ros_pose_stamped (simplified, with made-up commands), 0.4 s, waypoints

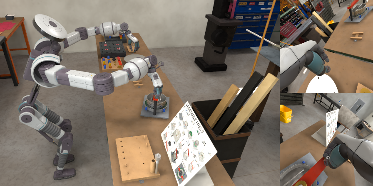R 803 -452 187, 4 2 -100, -3 -100 -2, 11, tips 14 41 153, 30 64 152, 8 80 156. L 884 415 192, 0 0 -100, -71 71 0, 16, tips 21 -40 153, 30 -76 155, 6 -76 155. Base. Camera 208 -1744 1107, 28 79 -54, 95 -32 3
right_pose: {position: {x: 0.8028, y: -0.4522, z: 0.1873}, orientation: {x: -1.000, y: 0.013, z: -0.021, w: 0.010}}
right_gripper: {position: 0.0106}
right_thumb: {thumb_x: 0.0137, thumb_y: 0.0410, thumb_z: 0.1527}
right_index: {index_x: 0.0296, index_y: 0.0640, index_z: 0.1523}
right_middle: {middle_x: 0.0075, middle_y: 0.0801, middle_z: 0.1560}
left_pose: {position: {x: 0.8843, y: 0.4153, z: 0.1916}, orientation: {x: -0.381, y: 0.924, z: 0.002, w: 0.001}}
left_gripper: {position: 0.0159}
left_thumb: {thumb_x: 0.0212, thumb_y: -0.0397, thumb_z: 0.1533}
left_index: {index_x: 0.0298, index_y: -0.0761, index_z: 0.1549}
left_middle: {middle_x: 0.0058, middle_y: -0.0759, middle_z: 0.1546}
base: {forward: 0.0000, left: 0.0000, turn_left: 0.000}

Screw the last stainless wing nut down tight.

right_pose: {position: {x: 0.7981, y: -0.4504, z: 0.1868}, orientation: {x: -0.939, y: -0.343, z: -0.023, w: 0.012}}
right_gripper: {position: 0.0149}
right_thumb: {thumb_x: 0.0129, thumb_y: 0.0384, thumb_z: 0.1531}
right_index: {index_x: 0.0298, index_y: 0.0654, index_z: 0.1519}
right_middle: {middle_x: 0.0077, middle_y: 0.0817, middle_z: 0.1562}
left_pose: {position: {x: 0.8827, y: 0.4150, z: 0.1932}, orientation: {x: -0.381, y: 0.924, z: 0.002, w: 0.002}}
left_thumb: {thumb_x: 0.0212, thumb_y: -0.0398, thumb_z: 0.1533}
left_index: {index_x: 0.0297, index_y: -0.0760, index_z: 0.1549}
left_middle: {middle_x: 0.0058, middle_y: -0.0765, middle_z: 0.1537}
base: {forward: 0.0000, left: -0.0001, turn_left: 0.000}
